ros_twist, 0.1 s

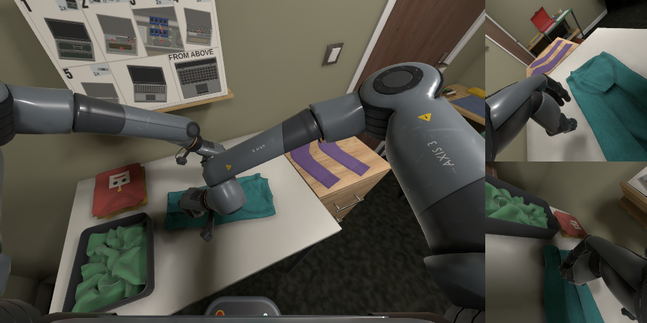R 384 153 94, 6 9 -99, 43 90 11, 0, tips 16 45 122, 24 52 125, 6 50 124, -13 51 121. L 567 98 100, 0 0 -100, -27 96 0, 38, tips 17 -20 123, 26 -73 125, 6 -74 125, -15 -74 121. Base. Head 0 49. Camera 128 0 640, 66 0 -75, 0 -100 0

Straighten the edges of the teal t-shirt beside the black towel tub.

right_twist: {linear: {x: 0.014, y: -0.132, z: 0.001}, angular: {x: -0.04, y: 0.04, z: 0.50}}
right_gripper: {position: 0.000}
right_thumb: {thumb_x: -0.022, thumb_y: -0.084, thumb_z: 0.037}
right_index: {index_x: 0.010, index_y: 0.041, index_z: 0.030}
right_middle: {middle_x: 0.000, middle_y: 0.030, middle_z: 0.020}
right_ring: {ring_x: 0.000, ring_y: 0.000, ring_z: 0.000}
left_twist: {linear: {x: -0.018, y: 0.097, z: 0.001}, angular: {x: 0.00, y: 0.00, z: 0.00}}
left_gripper: {position: 0.038}
left_thumb: {thumb_x: 0.000, thumb_y: 0.000, thumb_z: 0.000}
left_index: {index_x: 0.000, index_y: 0.000, index_z: 0.000}
left_middle: {middle_x: 0.000, middle_y: 0.000, middle_z: 0.000}
left_ring: {ring_x: 0.000, ring_y: 0.000, ring_z: 0.000}
cmd_vel: {linear: {x: 0.000, y: 0.000}, angular: {z: 0.00}}
head: {pan: 0.00, tilt: 0.00}
